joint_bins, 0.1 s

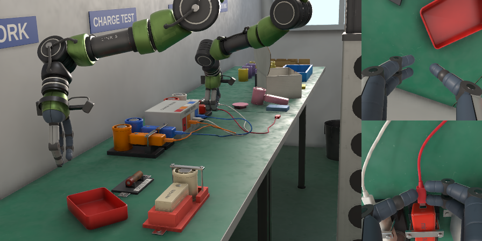R joints 18 -2 75 -42 -65 -93, 413 -397 844, 0 -1 -100, -3 100 -1, 9, tips 0 -14 128, 12 12 130, -12 12 130. L joints 14 20 60 -40 -86 -80, 536 409 917, -1 -1 -100, -34 94 0, 24, tips 0 21 146, 12 -20 146, -12 -21 147. Torso joints 835. Base. Camera -116 1325 1263, 35 -90 -24, -94 -35 -5

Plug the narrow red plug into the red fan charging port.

128 129 128 128 127 128 0 128 128 128 128 128 128 128 128 128 128 128 128 128 128 128 50 128 128 128 128 128 128 128 128 128 128 128 128 128
